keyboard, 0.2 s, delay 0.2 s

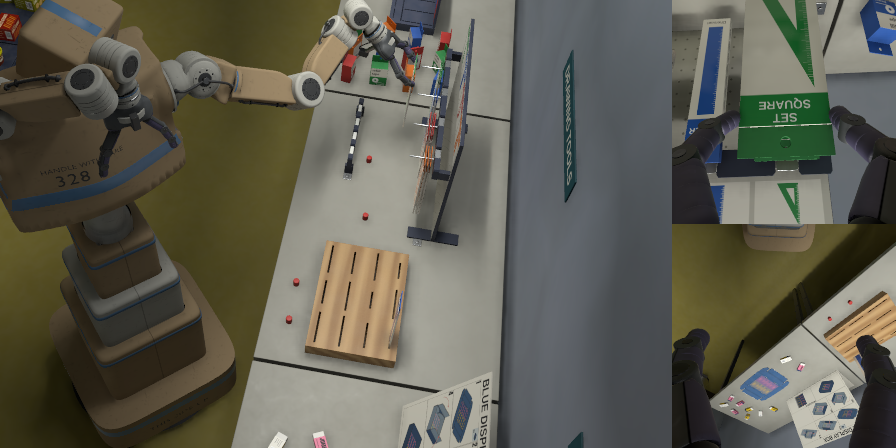R -304 1192 979, 5 100 -8, 84 0 55, 126, tips 0 -74 146, 0 74 147. L 315 1487 1568, 70 71 -11, 16 -1 99, 77, tips 0 48 146, 0 -46 147. Base. Camera 1729, 6 82 57, 100 -7 0

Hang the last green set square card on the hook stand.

L> d21 r1 s3 x15
